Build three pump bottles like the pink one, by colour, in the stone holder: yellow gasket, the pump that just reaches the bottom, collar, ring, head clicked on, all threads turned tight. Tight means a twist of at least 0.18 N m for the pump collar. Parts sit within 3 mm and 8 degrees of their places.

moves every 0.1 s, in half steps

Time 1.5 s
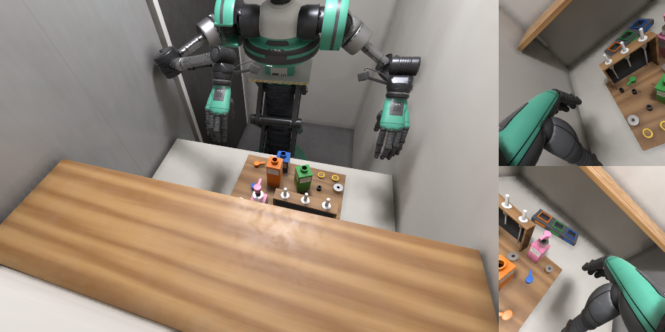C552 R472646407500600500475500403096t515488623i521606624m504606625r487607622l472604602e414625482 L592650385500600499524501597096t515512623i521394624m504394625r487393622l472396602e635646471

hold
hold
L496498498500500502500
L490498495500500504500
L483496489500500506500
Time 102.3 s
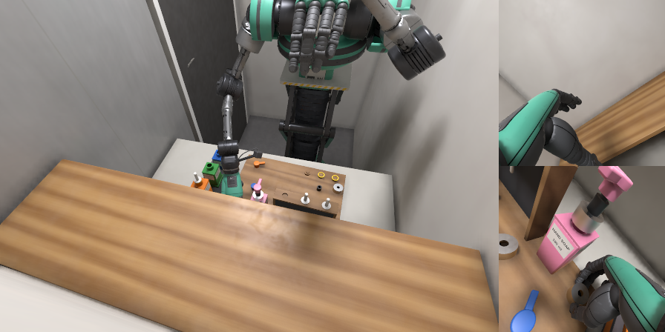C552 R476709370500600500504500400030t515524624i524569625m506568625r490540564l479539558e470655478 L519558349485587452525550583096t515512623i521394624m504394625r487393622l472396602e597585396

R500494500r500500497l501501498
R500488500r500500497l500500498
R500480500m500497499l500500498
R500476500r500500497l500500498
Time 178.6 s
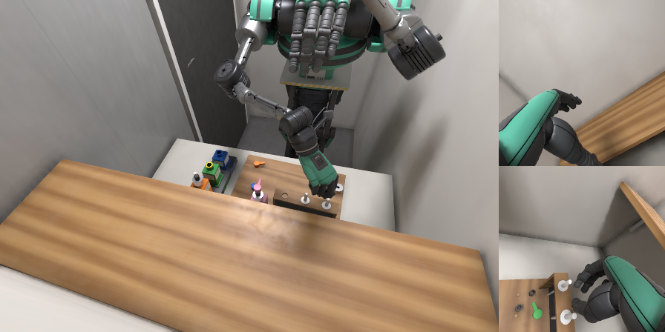C552 R542656346499600500557501418015t515532624i524562625m506562625r490540566l478539560e481618434 L519558349485587452525550583096t515512623i521394624m504394625r487393622l472396602e597585396

R537526479500508500500
R516520491
hold
hold
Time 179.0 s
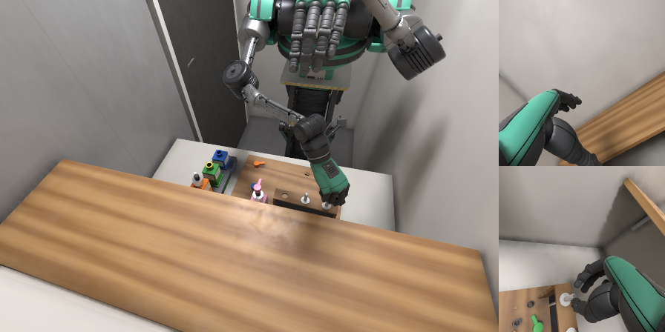C552 R547659343499600501554501416015t515532624i524562625m506562625r490540566l478539560e486618432 L519558349485587452525550583096t515512623i521394624m504394625r487393622l472396602e597585396

R498500501
R500502500
R500512500
R497524500
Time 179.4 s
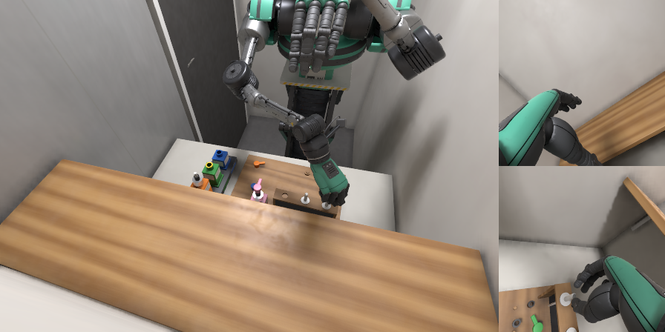C552 R547660343500600500554501416015t515532624i524562625m506562625r490540566l478539560e486619433 L519558349485587452525550583096t515512623i521394624m504394625r487393622l472396602e597585396

R497532500
R498534501
R501534502
R500532500
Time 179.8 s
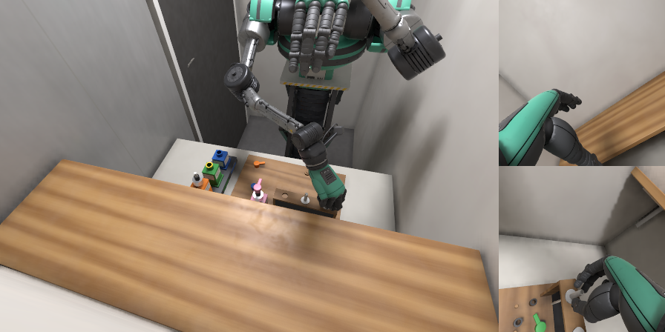C552 R547667343499600500554501416015t515532624i524562625m506562625r490540566l478539560e487622433 L519558349485587452525550583096t515512623i521394624m504394625r487393622l472396602e597586396

R500524500
R500516500
R500508500
hold
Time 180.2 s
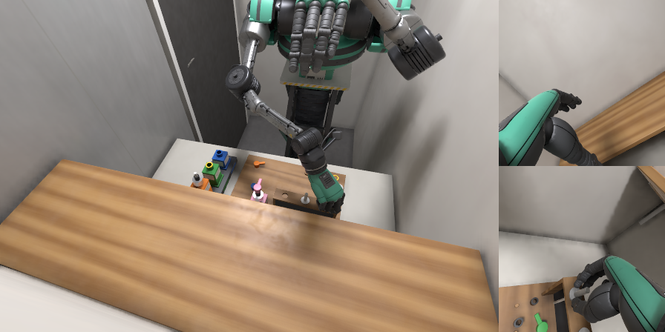C552 R547671343499600500554501416015t515532624i524562625m506562625r490540566l478539560e488623434 L519558349485587452525550583096t515512623i521394624m504394625r487393622l472396602e597585396

R498500501500502500500
Rt500504500i500495500m500496500
R500500500
Rt500504500i500495500m500496500
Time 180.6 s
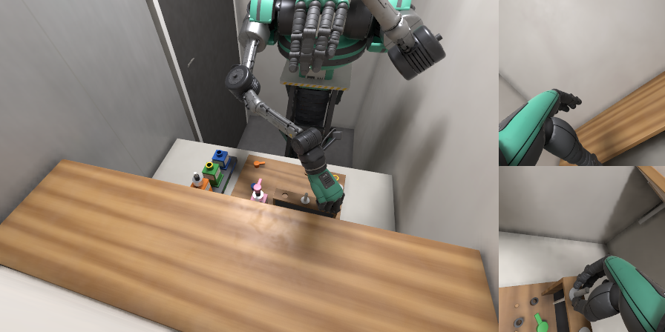C552 R546671343500600500553500415011t515534624i524560625m506560625r490540566l478539560e488623434 L519558349485587452525550583096t515512623i521394624m504394625r487393622l472396602e597585396

Rt500504500i500495500m500496500
Rt500499500m500496500
Ri499500499m500496500
Ri499500499m500496500
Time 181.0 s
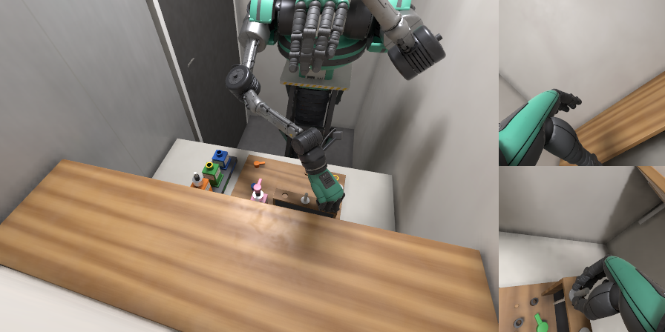C552 R547671343500600500553500415006t515534624i524557626m506554625r490540566l478539560e488623434 L519558349485587452525550583096t515512623i521394624m504394625r487393622l472396602e597586396

Rt500504499i499496499m501500500
Rt501507498i499494499m500500499r500500498l501500498
Rt501506499r500500497
R500494503l501500497
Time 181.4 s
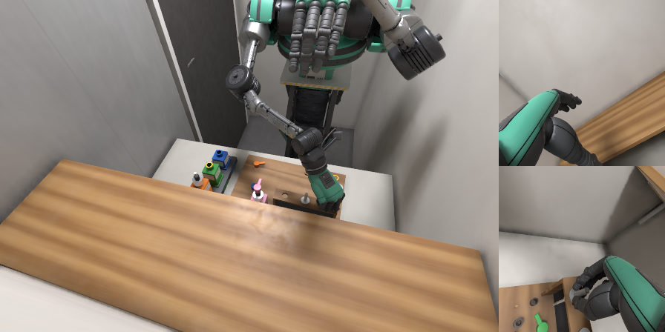C552 R547671343500600500553500415005t515536624i524557626m506553624r490540565l479539558e488623434 L519558349485587452525550583096t515512623i521394624m504394625r487393622l472396602e597585396

R498484501r500500497
R500466500l500501498
R500448500r500501498
R501434502
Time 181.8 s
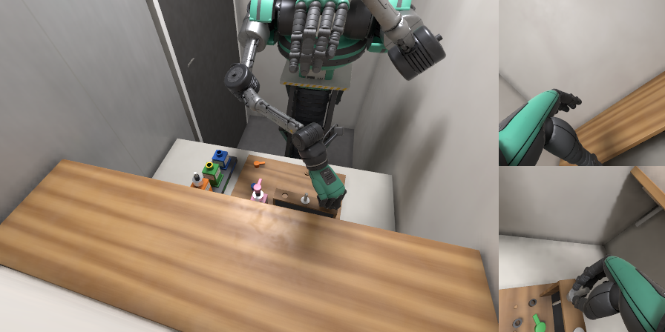C552 R547665343500600500553500415004t515536624i524557626m506553624r490540562l479540556e487621433 L519558349485587452525550583096t515512623i521394624m504394625r487393622l472396602e597585396

R501424502
R501420502
R500418500e496462491
R500426500e495462493
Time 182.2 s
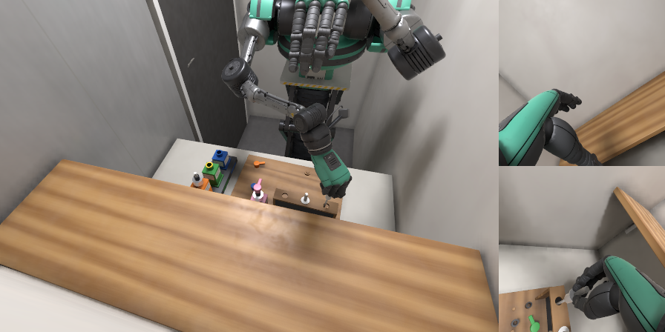C552 R547649343500600500553500415002t515537624i524555626m506553624r490541561l479540556e486615431 L519558349485587452525550583096t515512623i521394624m504394625r487393622l472396602e597585396

R500438500e500468493
R500460500e502482496
R501480502e500490497
hold
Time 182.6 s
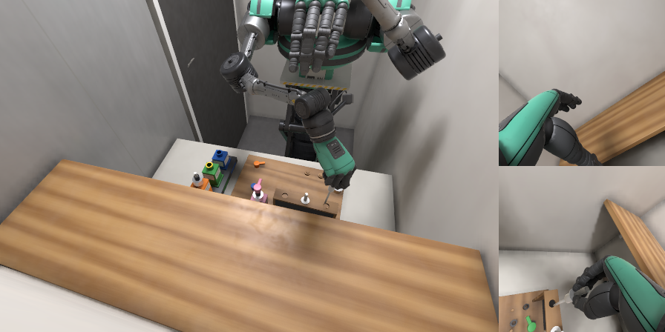C552 R547640343500600500553500415002t515537624i524555626m506553624r490541561l479540556e486610430 L519558349485587452525550583096t515512623i521394624m504394625r487393622l472396602e597586396

R500500500
hold
R495488503500498500500
R488468511500496500500
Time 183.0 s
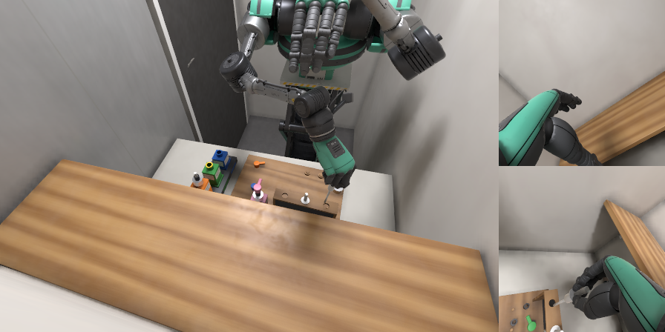C552 R546639344500600500554501416002t515537624i524555626m506553624r490541561l479540556e485610430 L519558349485587452525550583096t515512623i521394624m504394625r487393622l472396602e597586396

R470452526499492498500
R447450543499488498500
R426458555500484500500
R414470559502480499500t500504499r500500499l500500499
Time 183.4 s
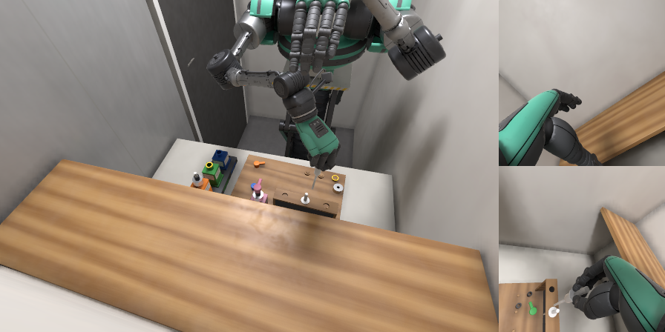C552 R535629353500600499561499421002t515537624i524555626m506553624r490541561l479540556e475609434 L519558349485587452525550583096t515512623i521394624m504394625r487393622l472396602e597586396

R408484558502480499500t500505499m500499500
R406494554502480499500r500501498e428510551
R405498553502480499500l500500499e433508555
R404500551502480499500t501505498m500498499e440508554
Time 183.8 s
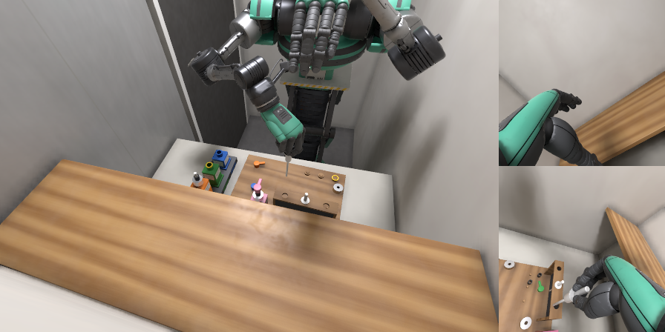C552 R516628364501600500572499431002t514537624i524555626m506553624r490542559l478540554e460612445 L519558349485587452525550583096t515512623i521394624m504394625r487393622l472396602e597586396

R404500551502480499500
R402502552502480499500
R404504551503480498500
R403512549504480499500
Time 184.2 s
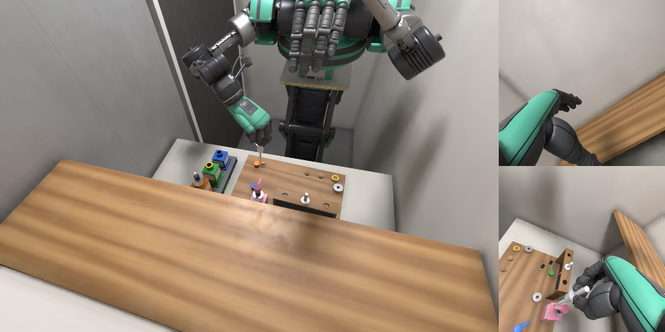C552 R499628373502600500580498440002t515537624i524555626m506553624r490542559l478540554e450613456 L519558349485587452525550583096t515512623i521394624m504394625r487393622l472396602e597586396

R403520547502480499500
R404524544502480499500
R404528544502482499500
R405528543502482499500e477496543
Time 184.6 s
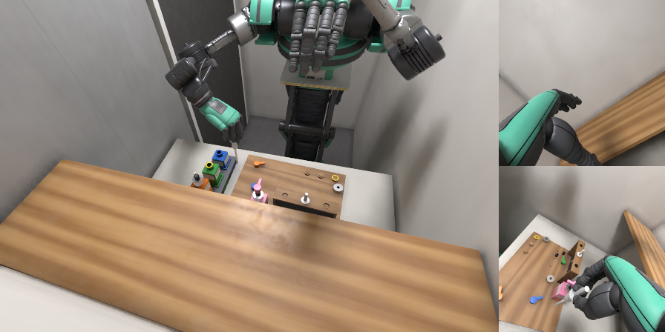C552 R476633383503600501588498453002t515537624i524555626m506553624r490542559l478540554e444615467 L519558349485587452525550583096t515512623i521394624m504394625r487393622l472396602e597586396

R405528543502482499500t501504499m500499500
R405526543503480500500r500500501
R408528540503482500500
R416530537502484499500t501505499l501500501
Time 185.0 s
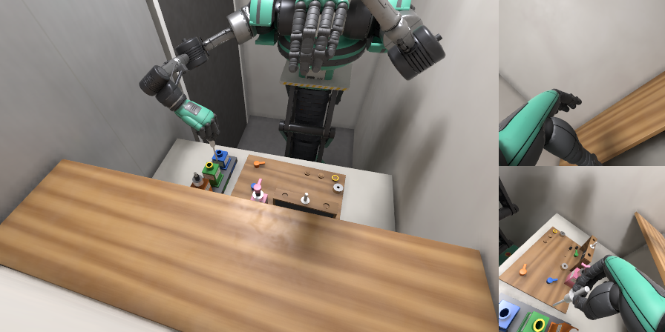C552 R457639392503600503593498465002t515537624i524555626m506553624r490542560l478540554e440614474 L519558349485587452525550583096t515512623i521394624m504394625r487393622l472396602e597586396

R433534530500488500500
R459538519501492502500
R483532510501496502500
R495516503
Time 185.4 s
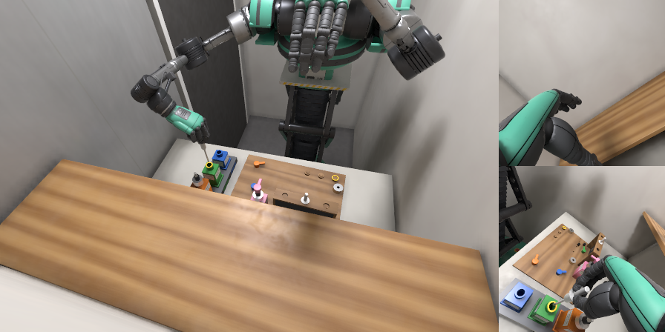C552 R449646396503600503595498469002t515537624i524555626m506553624r490542560l479540555e440615477 L519558349485587452525550583096t515512623i521394624m504394625r487393622l472396602e597586396

hold
hold
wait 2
R503506500498500501500
R503514500
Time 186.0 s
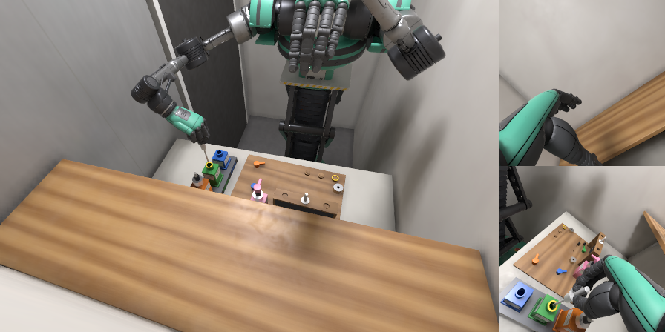C552 R449647395503600502595498469002t515537624i524555626m506553624r490542560l479540555e440616477 L519558349485587452525550583096t515512623i521394624m504394625r487393622l472396602e597586396

R501520502498500501500
R500522500
R500530500
R500540500
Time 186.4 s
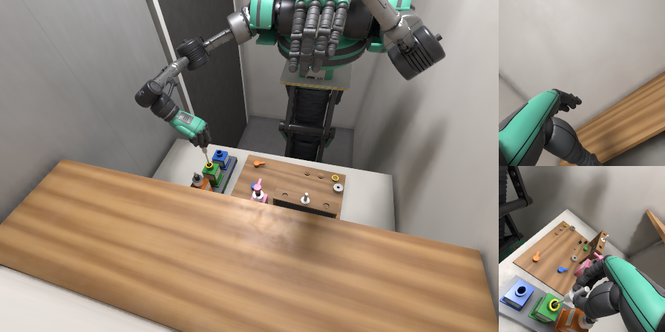C552 R449652396502600502595498470002t515537624i524555626m506553624r490542560l479540555e440617478 L519558349485587452525550583096t515512623i521394624m504394625r487393622l472396602e597586396

R500544500
R500544500e502506506
R500542500
R500542503
